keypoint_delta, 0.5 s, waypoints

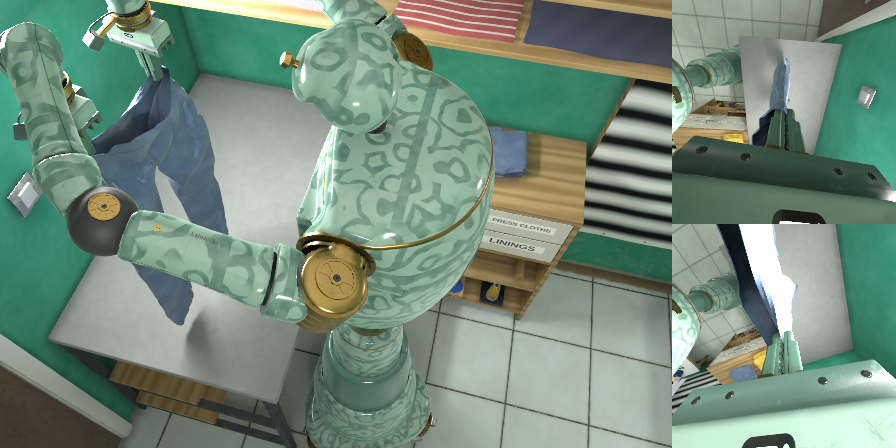R -371 736 826, -1 100 1, -91 -1 42, 3. L -460 739 635, 0 100 -2, -91 1 41, 2. Base. Camera 1501, -2 84 54, 100 2 0

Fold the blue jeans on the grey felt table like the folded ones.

R529510472496500494508500498 L490508492503500509497500499 B500500500
